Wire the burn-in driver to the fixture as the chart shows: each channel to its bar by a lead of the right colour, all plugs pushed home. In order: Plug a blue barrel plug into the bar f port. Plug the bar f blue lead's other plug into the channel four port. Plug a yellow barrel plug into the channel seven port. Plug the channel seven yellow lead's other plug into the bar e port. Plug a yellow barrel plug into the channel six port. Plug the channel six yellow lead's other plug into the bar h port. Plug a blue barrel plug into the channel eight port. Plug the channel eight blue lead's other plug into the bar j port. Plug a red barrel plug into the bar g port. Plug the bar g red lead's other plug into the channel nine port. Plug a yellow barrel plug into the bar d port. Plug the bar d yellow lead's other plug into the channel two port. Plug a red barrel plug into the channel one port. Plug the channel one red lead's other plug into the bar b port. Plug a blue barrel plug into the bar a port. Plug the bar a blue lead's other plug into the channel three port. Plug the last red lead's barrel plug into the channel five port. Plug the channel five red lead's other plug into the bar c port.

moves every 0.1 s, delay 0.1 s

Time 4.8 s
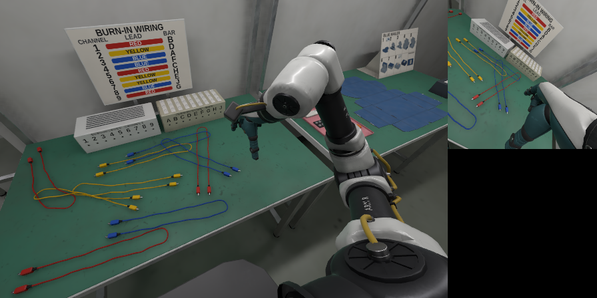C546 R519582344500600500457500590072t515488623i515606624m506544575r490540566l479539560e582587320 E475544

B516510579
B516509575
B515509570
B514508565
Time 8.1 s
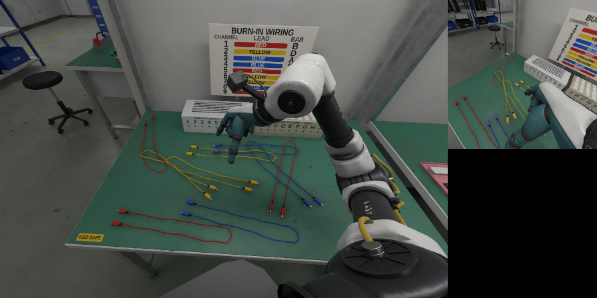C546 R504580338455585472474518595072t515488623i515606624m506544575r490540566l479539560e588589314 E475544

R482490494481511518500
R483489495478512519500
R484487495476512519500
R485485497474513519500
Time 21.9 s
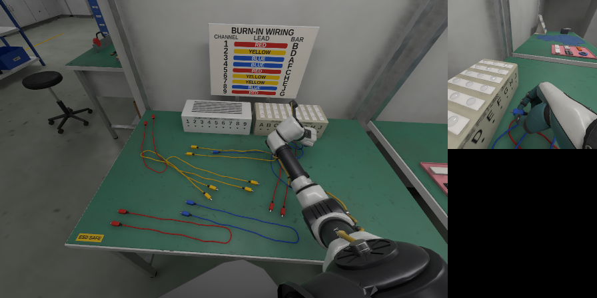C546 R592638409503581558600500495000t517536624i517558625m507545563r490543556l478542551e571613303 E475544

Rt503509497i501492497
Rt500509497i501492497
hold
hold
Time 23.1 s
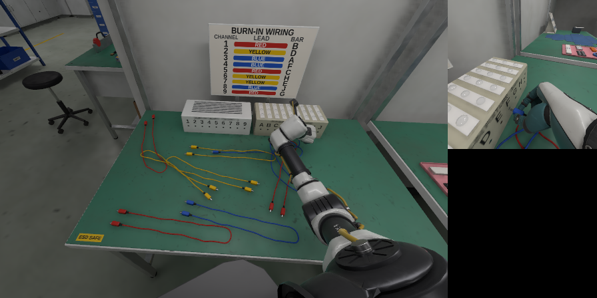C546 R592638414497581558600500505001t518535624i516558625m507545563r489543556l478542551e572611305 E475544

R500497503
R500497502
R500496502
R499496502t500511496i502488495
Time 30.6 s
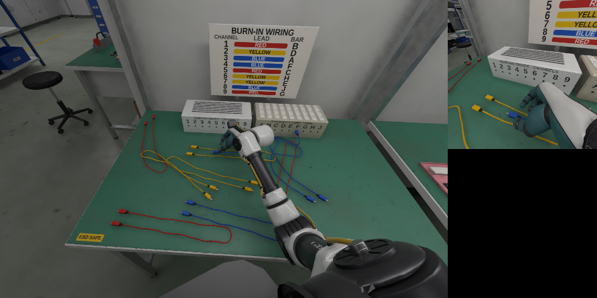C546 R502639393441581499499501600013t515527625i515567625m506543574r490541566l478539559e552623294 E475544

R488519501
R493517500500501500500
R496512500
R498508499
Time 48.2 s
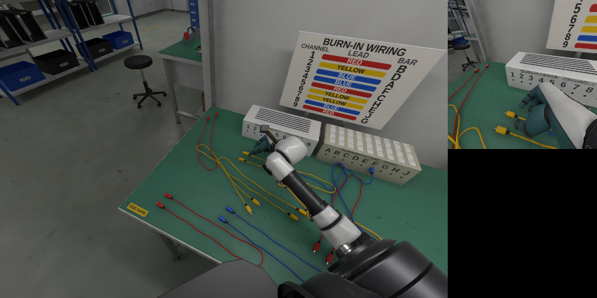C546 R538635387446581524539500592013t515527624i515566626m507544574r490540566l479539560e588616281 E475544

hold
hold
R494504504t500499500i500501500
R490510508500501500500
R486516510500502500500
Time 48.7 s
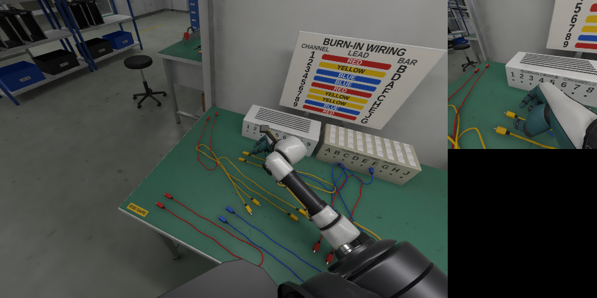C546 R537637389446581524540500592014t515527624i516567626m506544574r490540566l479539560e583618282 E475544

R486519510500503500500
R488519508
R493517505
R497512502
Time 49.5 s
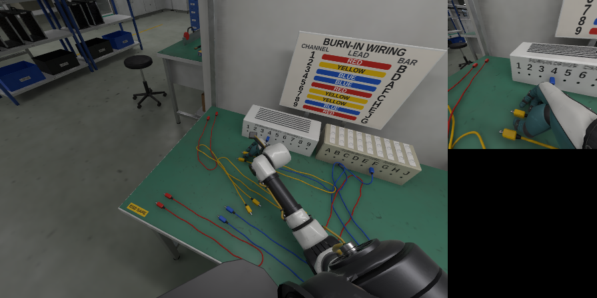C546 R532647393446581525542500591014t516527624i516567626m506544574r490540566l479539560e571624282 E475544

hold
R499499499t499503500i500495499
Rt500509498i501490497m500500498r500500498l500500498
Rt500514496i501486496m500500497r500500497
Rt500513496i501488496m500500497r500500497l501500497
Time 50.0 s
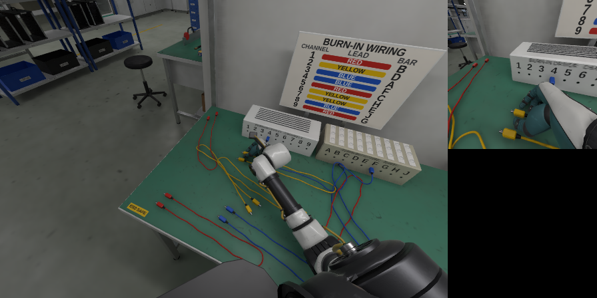C546 R532648392447581525542500591005t516532624i516560624m507544573r490540565l479539559e571624282 E475544

Rt500507498i501494498m500500497r500500497
R500498499t500502500i500498500m500500497r500500497l501500497
Rt500501500i500499500m500500497r500500497
Rm500500497r500500497l500500498
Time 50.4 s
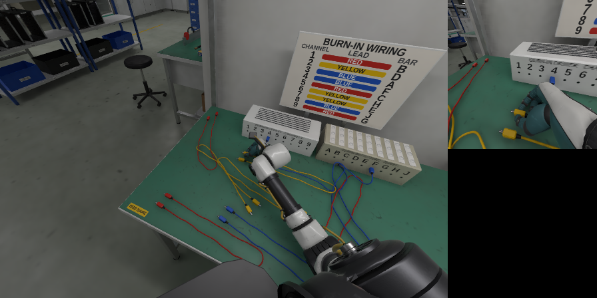C546 R532648393447581525542500591003t516534623i516559624m507544568r490540561l479539555e571624282 E475544

Rt500503500i500498500m500500497r500501498l500501498
hold
Rl500501499
Rt500504499i501496499r499502499
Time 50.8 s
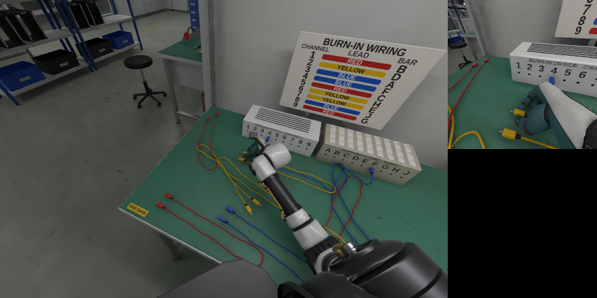C546 R532647393447581525542500591003t516534624i516559625m507544566r490541558l479541553e571624282 E475544

hold
R499495499501500499500t500508498i501492498m500501499
R499489499502499498500t500509497i501491497m500501498r500501499l500501499
R499479499505498497500r500501498l500501498
R500469498507498495500t501510497
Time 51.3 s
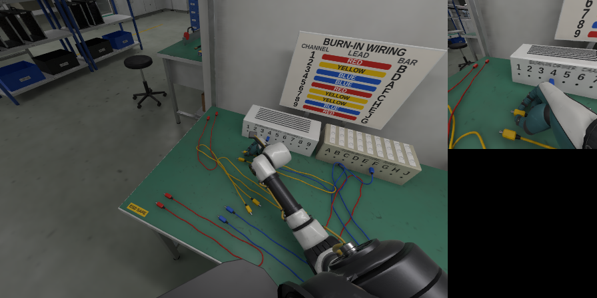C546 R532644392448581527541496591002t515534624i516558624m507545564r490543557l478542552e572624281 E475544

R505461496507503493500m500500499
R512456493506511492500
R520461491503520493500t501511497i502490497
R526471491500526496500t501513496i502487496
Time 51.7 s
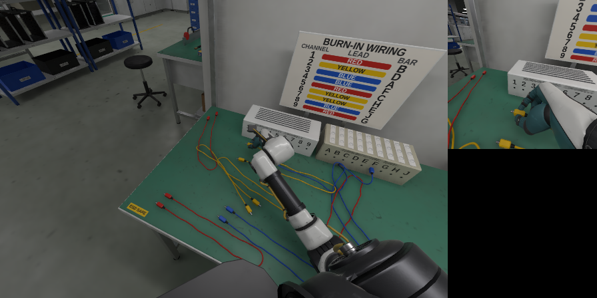C546 R537629391460583539551485585002t515535624i516558625m507545563r490543556l478542551e573623282 E475544

R531482491498531499500t502516495i503485494
R533489491498533501500t502518494i503482493
R533494491499534502500t502520492i503480491
R532497491500535502500t502522491i503478490
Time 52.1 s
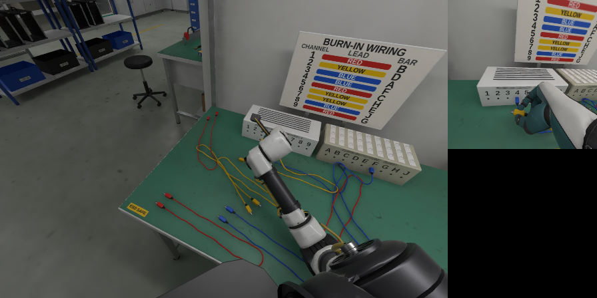C546 R551624388479584550582487556001t515535624i516557625m507545563r490543556l478542551e568624284 E475544

R531499492500535503500
R530501492501536503500t503522491
R528504494503535503500
R526506495504535503500
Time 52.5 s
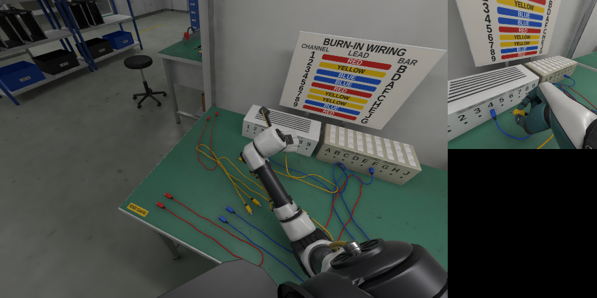C546 R564625386500582557599490513000t515536623i518558625m507545563r490543556l478542551e562624288 E475544

R524510499504534503500
R522514503504533503500t503519492i502480491
R518518507503527503500t503517493i502482492
R514520511502520504500t502509497i500489496m500500499r500501499
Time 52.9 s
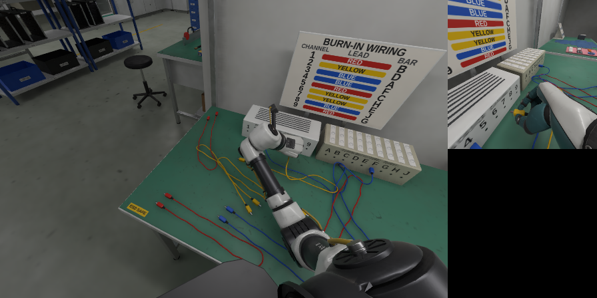C546 R574631387522580556595495470001t515536623i518558625m507545563r490543556l478542551e557622295 E475544

R509519511501512504500t502508498i499491497
R506514509500506503500
R503508505500502502500t502512496i501489496
R501502502500501501500t501510497i501491497
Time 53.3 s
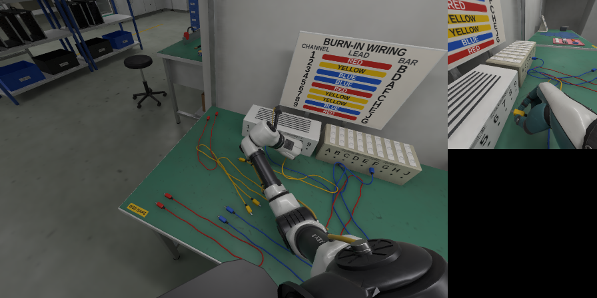C546 R577637391524581554591500459002t516534624i516558625m507545562r490544555l478542551e555619299 E475544

hold
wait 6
R500497498
hold
hold
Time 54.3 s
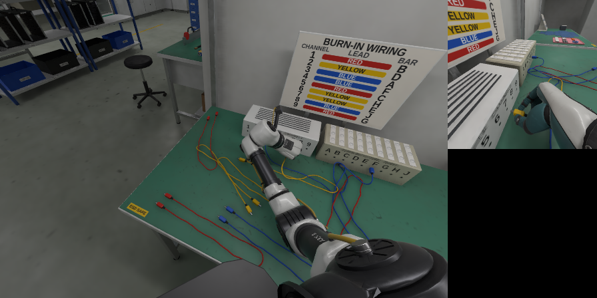C546 R577637391524581554591500459002t516535624i516558625m507545562r490544555l478542551e555619300 E475544

hold
R501499500
R502499502
R502498503
R502498504
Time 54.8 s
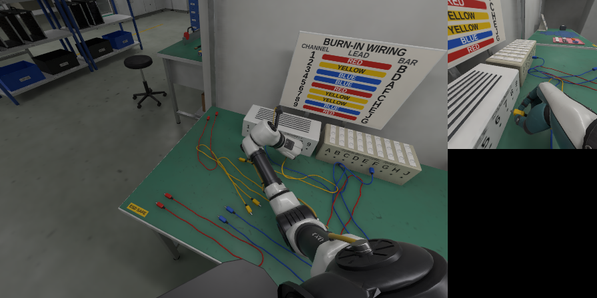C546 R577638392524581554591500459002t516535624i516558625m507545562r490544555l478542551e555619300 E475544

R501498503
R501498503
R501497502
R501497502t500509497
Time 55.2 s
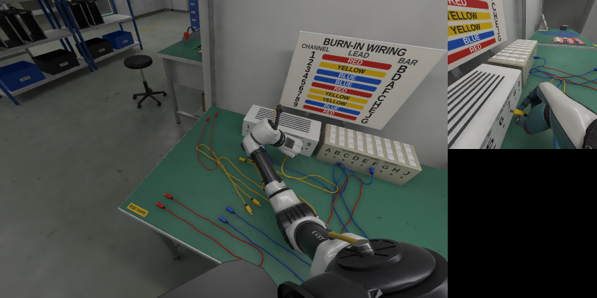C546 R578638394524581554591500459002t516535624i516558625m507545562r490544555l478542551e555618302 E475544

R501497502
R501498502
Rt501510497i502489496
R500498500500499501500t501513496i502487495m500500501
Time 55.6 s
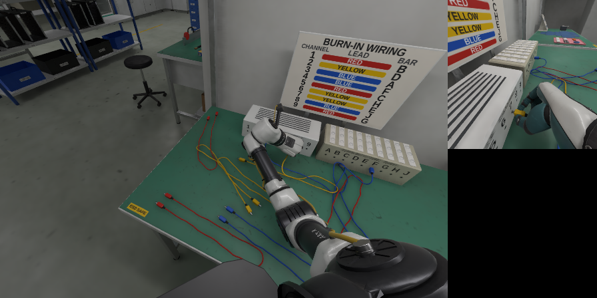C546 R579637394525581554591500459002t515535624i516558625m507545562r490544555l478542551e555618303 E475544

Rt502515495i503484494
Rt502518494i503482493
Rt503520492i504480491
R499499501500502500500t503526489i505474487
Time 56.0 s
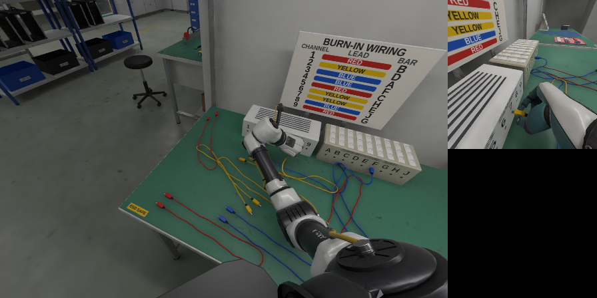C546 R579637394523581553591500459001t515535624i516557625m507545563r490544555l478542551e556618302 E475544

R499499503500505500500t504527488i505473486
R499498504500507500500t504527488i504472486
R499498505501506500500
R500499505501505500500
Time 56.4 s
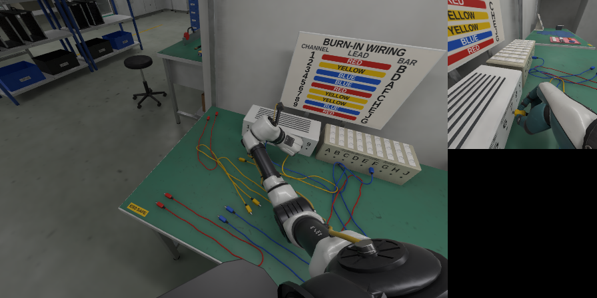C546 R579637395528581551588500453000t513536623i516557625m507545563r490544555l478542551e553616306 E475544

R501499506
R501499506500502500500
R501499506t508526488
R501499506
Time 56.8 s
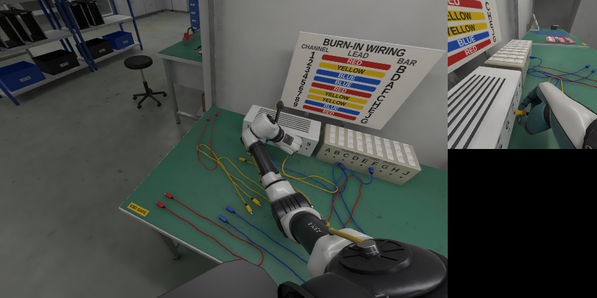C546 R579637396529581550586500449000t511537623i516558625m507545563r490544555l478542551e552614308 E475544

hold
R501500504501497500500t510525489
R501500501501494500500
R501500500501492500500
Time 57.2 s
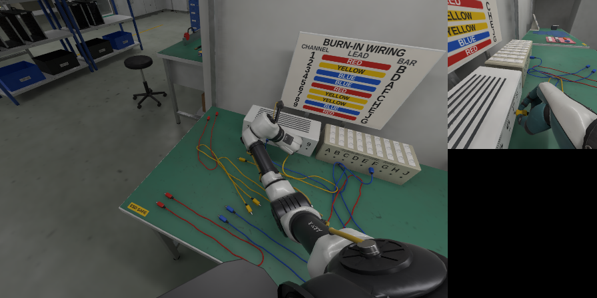C546 R579637396528581551588500452000t511537623i516558625m507545563r490544555l478542551e553615307 E475544

R500499499501492500500
R500499499501494500500
Rt509526488
hold
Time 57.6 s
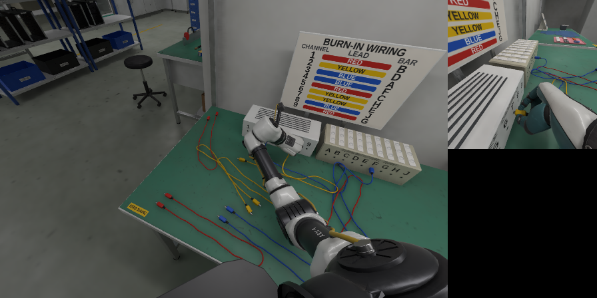C546 R579637395524581554591500459000t513536623i516558625m507545563r490544555l478542551e555617303 E475544

hold
R499499500t504514495i502485494
Rt499500500i500499500
R499499499t500498500i500502500
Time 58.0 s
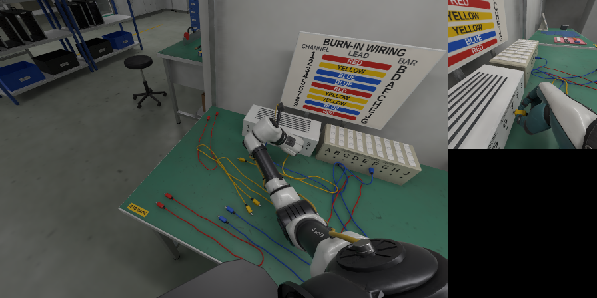C546 R579637395524581554591500459001t513535623i516558625m507545563r490544555l478542551e555617303 E475544

Rt500497500i500504500
Rt501497500
hold
R499498498i500501500m500500502r500499502l500499501
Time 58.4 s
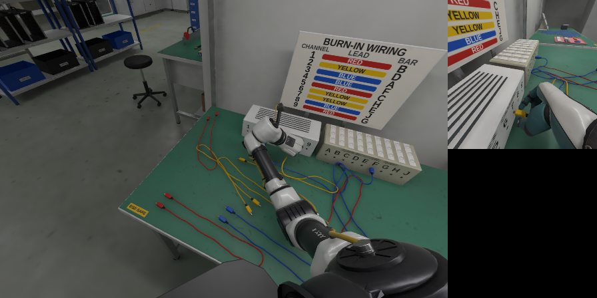C546 R579638395524581554591501459007t513532623i516562625m507545563r490544555l478542551e555617303 E475544

Rt501498500i500501500m500500504r500497504l501497503
Rt501498501i499502500m500499504r500498504l501498505
Rm499499507r500499507l500499503
Rm499500504r500499505l500500502
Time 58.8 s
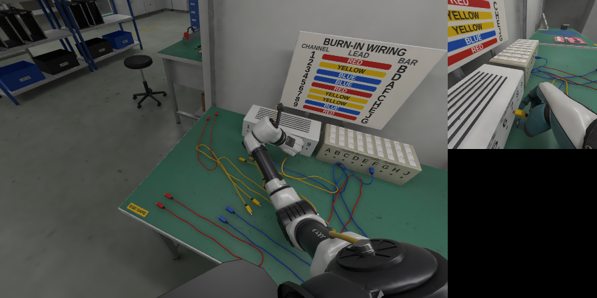C546 R579638395524581554591501459009t514530624i515564625m507544568r490541561l479539555e555617303 E475544

R499498498t501499500i500501500m499501504r500499504l500500502
R498499496500500499500m500500502r500500502
R498499495m500500502r500500502l500500502
Rt500499500m500500502
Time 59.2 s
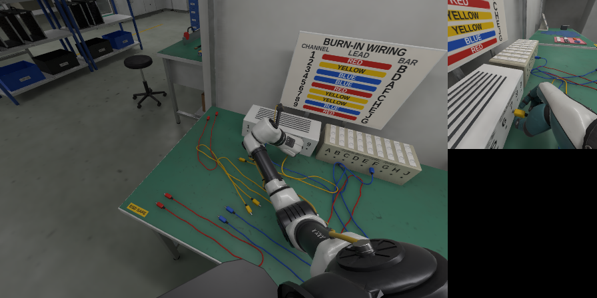C546 R578638394524581554591500459011t515529624i515565625m506544572r490540565l478539557e555618302 E475544

Rm500500502l501500502
hold
Rt500505500i500496500
hold
Ri500496500
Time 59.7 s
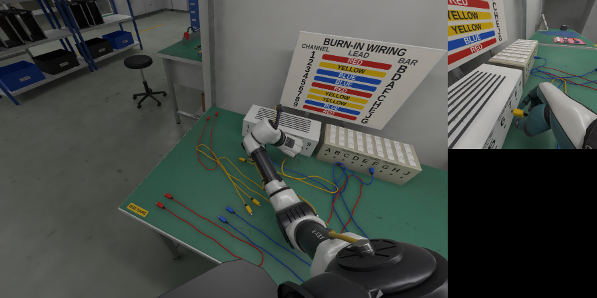C546 R578638394524581554591500459006t515532624i515563625m506544574r490540566l479539559e555618302 E475544

Rt500504500i500495500
Rt500504500
Rt500502500i501495500
Rt500503499i500496499
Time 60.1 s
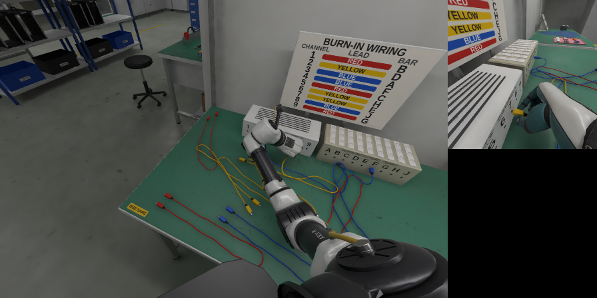C546 R578638394524581554591500459003t515534625i516559626m506544574r490540566l479539559e555618302 E475544

Rt501508497i502491497m500500498r500500498l500500499
Rt501514495i502487495m500500497r500500497l500500497
Ri502487495m500500497
Rt501515495i502487495m500500497r500500497l501500497
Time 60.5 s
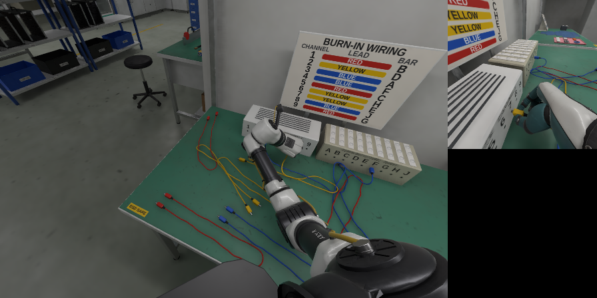C546 R578638394524581554591500459001t515535624i516558625m506544571r490540563l479539556e555618302 E475544

Rm500500497r500500497
Rm500500497r500500497l501501498
Rm500500497r500500497l500500498
hold
R499498499m500500497r500501497l500500498
hold
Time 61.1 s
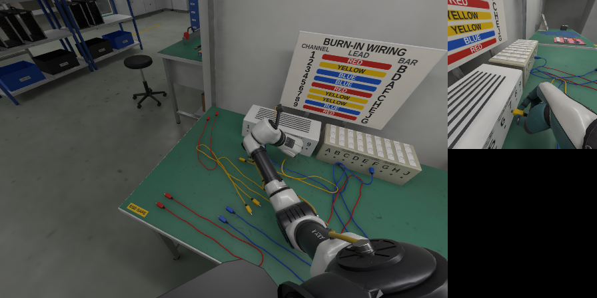C546 R578638394524581554591500459001t515535624i516558625m506544566r491540559l479539553e555618302 E475544

R499498500t502514495m500500497l500501499
Rr499501499l500501499
R499498501
hold
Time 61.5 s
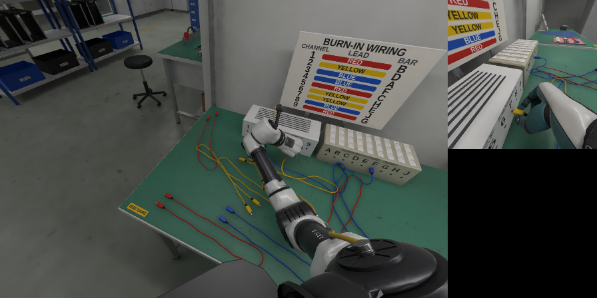C546 R578638394524581554591500459001t515536624i516558625m506544564r490541557l479541552e555618302 E475544

Rt502513496m500501499r500501499l500501499
hold
hold
R500498501500503500500t503521492i504478491r500501500l500500501
R500498503500506500500t504528488i506471486
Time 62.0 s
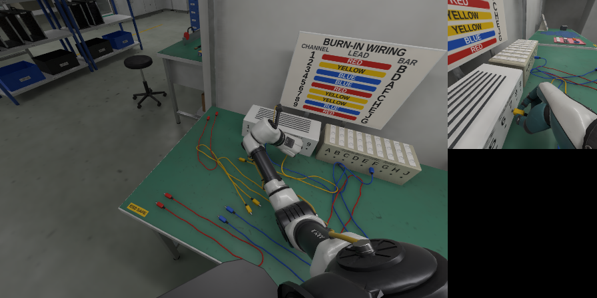C546 R578638395525581553591500458001t515536624i516558625m507545563r490542556l478542551e554617303 E475544

R500498504500507500500t504529487i506471485
R500498505500506500500
R501499506l500500499
R502499506501502500500t506528487i506470485
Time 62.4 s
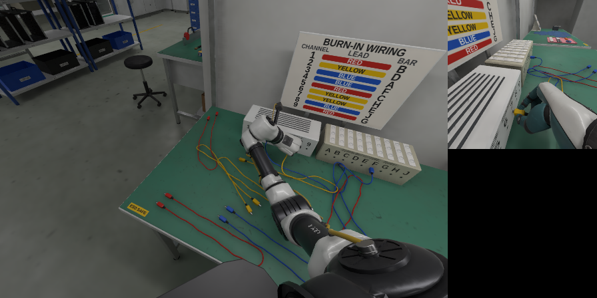C546 R579638396529581550587499451000t513537623i516558625m507545563r490543556l478542551e552615307 E475544

R502499506
R502499505
R501499504
R501498503
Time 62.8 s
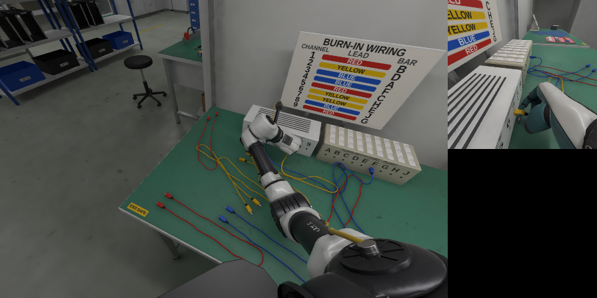C546 R579638397530581550586500450000t513537623i516558625m507545563r490543556l478542551e551615308 E475544

R501498501500496500500
R501498499500493500500t508527488
R500498498501492500500
R500498497501493500500
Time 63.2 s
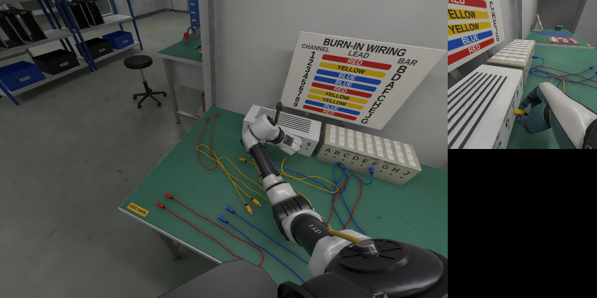C546 R579638396526581552590500456000t515536624i516558625m507545563r490543556l478542551e554616305 E475544

hold
hold
hold
Rt502515495i502485494
Rt500499500i500499500
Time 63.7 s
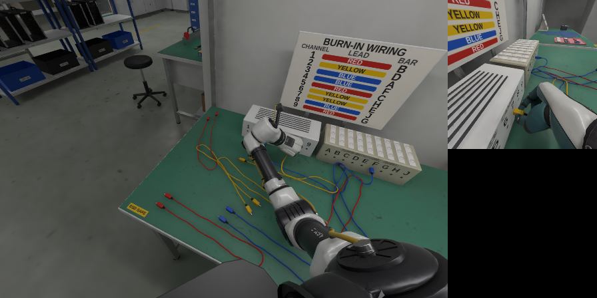C546 R579638395524581553591500459001t516536624i516558625m507545563r490543556l478541551e555617303 E475544

Rt500498500i500502500
Rt500496500i499504500
Rt500495500i499505500m500500502r500499502l500499501
Rm500498506r500498504l501497503
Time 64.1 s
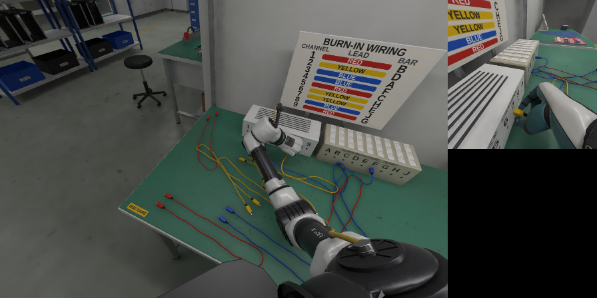C546 R579638395524581554591500459007t515532624i515562626m507545563r490543557l478541551e555617303 E475544

Rt500498500i500502500m500499504r500499503l501498505
Rm500499507r500499507
hold
Rm500500505r500499505l500501503
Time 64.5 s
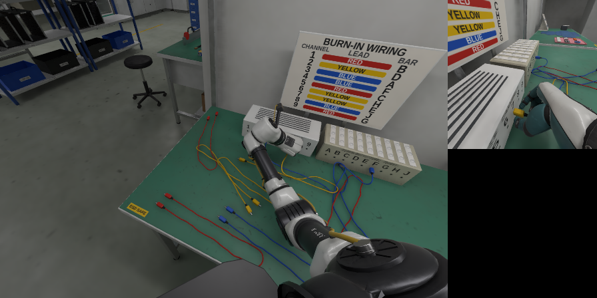C546 R579638395524581553591500459009t515529624i515564626m507543571r490541564l478539556e555617303 E475544

R499498498
Rm500500502l500500502
hold
Rl501500501
Rl501500501
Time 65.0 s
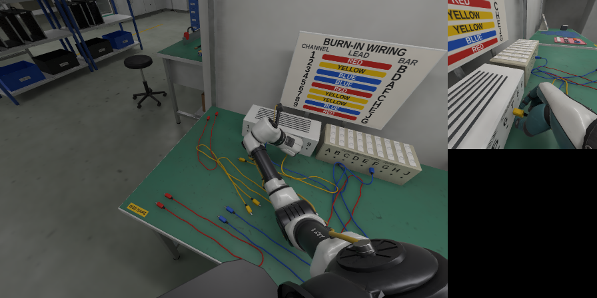C546 R578638395524581553591500459009t515529624i515564626m507543574r490540566l479539559e555617303 E475544

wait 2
R498492495t500498500i500502500
R496485490499500502500
R492477486498497504500
R488474483497492505500t500499500
R482475483496481506500
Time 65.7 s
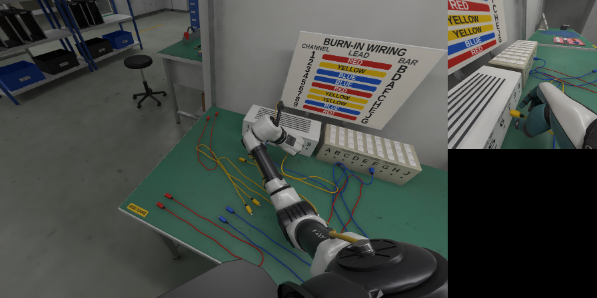C546 R576632392520583553592502461012t515528624i515566626m507544574r490540566l479539559e557618301 E475544

R478480484495472506500
R474486487496466505500
R471491490497464503500
R469495492498463502500
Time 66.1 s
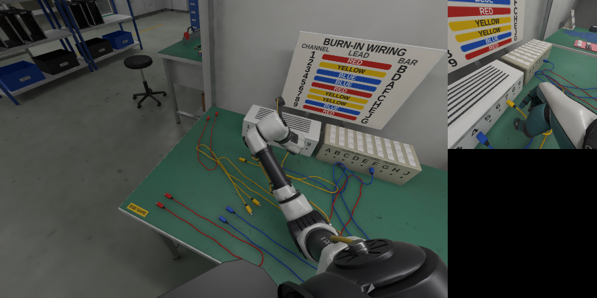C546 R567626386494586550600508498012t515527624i515566626m507544574r490540566l479539559e566621294 E475544

R468497493499463501500
R467499493500464500500
R466501493501464500500
R465502492503464500500
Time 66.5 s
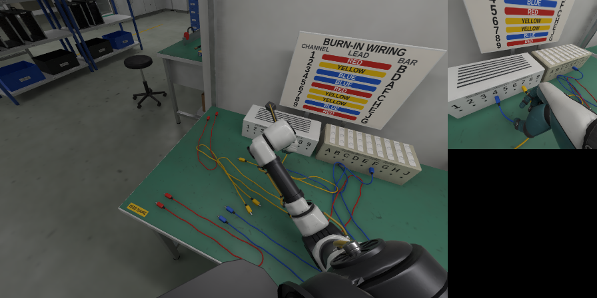C546 R551626383469587539586508551012t515527624i515566626m507544574r490540566l479539559e574621287 E475544

R465504492504464500500
R466506492506465500500
R469509493507468501500
R475513495507473502500
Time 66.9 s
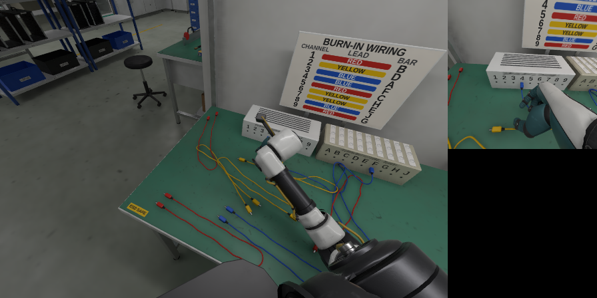C546 R539628380455585527558504581012t515527624i515566626m507544574r490540566l479539559e582619280 E475544

R482515497506480503500
R490516499504488503500
R497514500502495503500
R500508500501499502500
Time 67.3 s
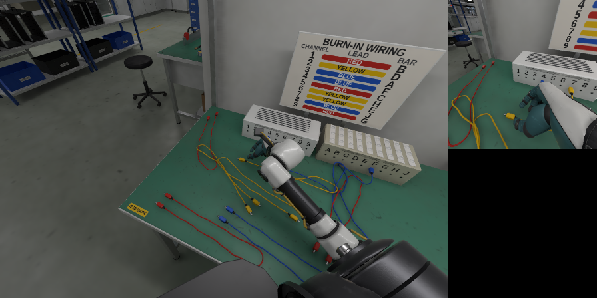C546 R533634378447582521536500593012t515527624i515566626m507544574r490540566l479539559e586618276 E475544

hold
hold
hold
hold
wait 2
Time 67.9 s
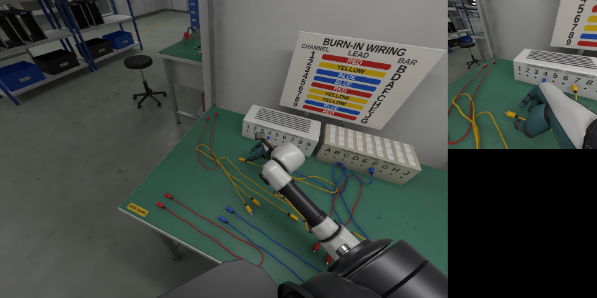C546 R533635378446581521536500593012t515527624i515566626m507544574r490540566l479539559e587618276 E475544

R498499501
hold
hold
hold
R495504503500501500500t500499500i500501500
